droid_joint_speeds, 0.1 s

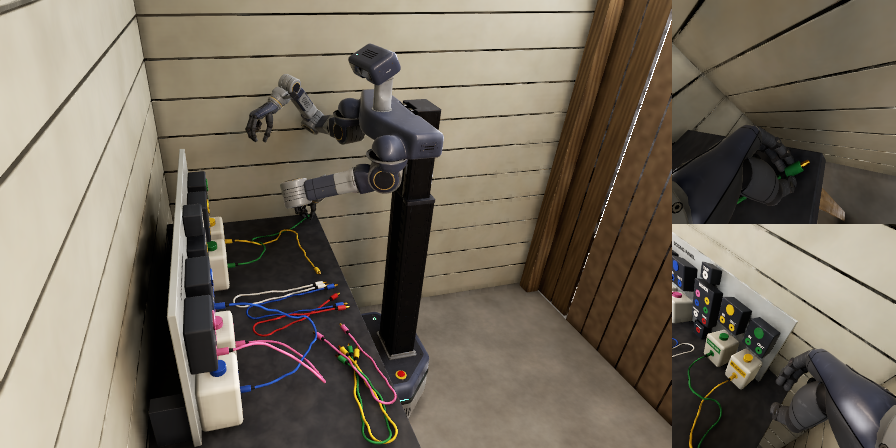R joints 72 82 -43 116 90 -87 28, 427 -231 385, 15 23 -96, 94 27 22, 24, tips 15 28 124, 23 66 125, 7 67 125, -10 40 66, -21 39 60. L joints -24 71 -111 87 27 -54 94, 241 -255 16, -9 -14 -99, -66 75 -4, 12, tips 15 -32 124, 25 -59 126, 6 -58 125, -10 -40 66, -21 -39 59. Torso joints 604. Base. Camera 580 1482 1014, -22 -83 -51, -97 25 2

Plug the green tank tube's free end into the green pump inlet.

[0.00, 0.00, 0.00, 0.00, 0.00, 0.00, 0.00, 0.75, 0.000, 0.000, 0.000, 0.000, 0.000, 0.000, 0.000, 0.000, 0.000, 0.000, 0.000, 0.000, 0.000, 0.000, 0.000, 0.00, 0.00, 0.00, 0.00, 0.00, 0.00, 0.00, 0.87, 0.000, 0.000, 0.000, 0.000, 0.000, 0.000, 0.000, 0.000, 0.000, 0.000, 0.000, 0.000, 0.000, 0.000, 0.000, 0.000, 0.000, 0.000, 0.00]
